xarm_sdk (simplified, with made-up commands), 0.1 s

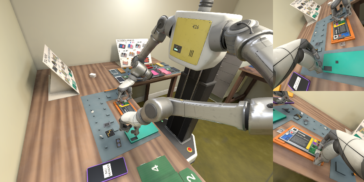R 446 -98 21, 2 14 -99, 100 -2 2, 5, tips 17 35 122, 18 65 124, 7 48 74, -11 44 66. L 547 161 54, 0 0 -100, -50 87 0, 1, tips 18 -38 122, 19 -64 124, 7 -47 80, -11 -44 71. Base. Camera 744 495 528, -45 -71 -54, -86 50 7
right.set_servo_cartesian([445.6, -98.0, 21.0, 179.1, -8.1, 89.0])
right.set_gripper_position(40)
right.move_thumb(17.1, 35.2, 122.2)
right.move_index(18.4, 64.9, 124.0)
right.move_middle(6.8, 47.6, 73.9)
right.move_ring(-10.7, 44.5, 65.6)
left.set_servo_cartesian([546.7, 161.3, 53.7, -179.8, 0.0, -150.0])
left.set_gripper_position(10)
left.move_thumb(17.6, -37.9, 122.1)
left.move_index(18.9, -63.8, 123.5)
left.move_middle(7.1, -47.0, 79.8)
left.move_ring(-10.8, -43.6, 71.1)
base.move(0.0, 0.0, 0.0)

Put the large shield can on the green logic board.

right.set_servo_cartesian([445.7, -98.3, 20.6, 179.1, -8.0, 89.0])
right.set_gripper_position(4)
right.move_thumb(17.1, 37.5, 121.7)
right.move_index(18.4, 63.4, 123.5)
right.move_middle(6.8, 47.7, 74.0)
left.set_servo_cartesian([546.9, 161.3, 53.5, -179.8, 0.0, -150.0])
left.move_thumb(17.4, -37.7, 122.8)
left.move_index(18.1, -63.3, 123.7)
left.move_middle(7.1, -47.2, 80.0)
left.move_ring(-10.9, -43.5, 71.2)
base.move(-0.1, 0.1, 0.0)
